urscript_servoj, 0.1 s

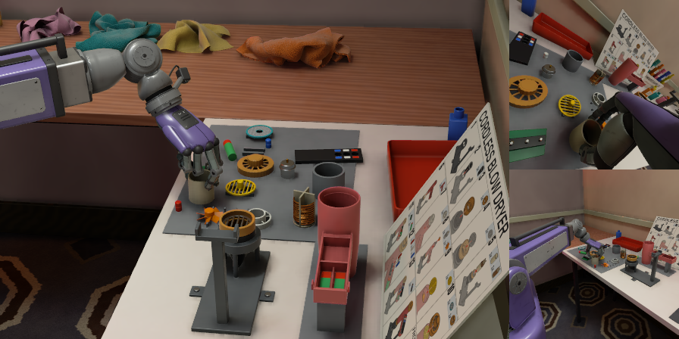R joints -44 91 30 -34 -76 68, 527 332 46, 0 0 -100, 94 -34 0, 39, tips 15 18 122, 24 72 123, 6 72 123, -8 30 75, -17 31 67. Torso joints 498. Base. Camera 1076 -865 795, -31 82 -49, 94 33 -4
servoj([-0.7695, 1.5951, 0.030, -0.5949, -1.3239, 1.1854])
rq_move(148)
set_thumb([0.015, 0.018, 0.122])
set_index([0.024, 0.072, 0.123])
set_middle([0.006, 0.072, 0.123])
set_ring([-0.008, 0.030, 0.075])
set_little([-0.017, 0.031, 0.067])
set_torso([0.498])
set_base([0.000, 0.000, 0.0000])

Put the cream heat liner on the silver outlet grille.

servoj([-0.7693, 1.5961, 0.030, -0.5948, -1.3246, 1.1847])
rq_move(190)
set_thumb([0.017, 0.038, 0.118])
set_index([0.023, 0.061, 0.121])
set_middle([0.006, 0.061, 0.120])
set_ring([-0.008, 0.029, 0.071])
set_little([-0.016, 0.030, 0.063])
set_base([0.000, 0.000, 0.0002])
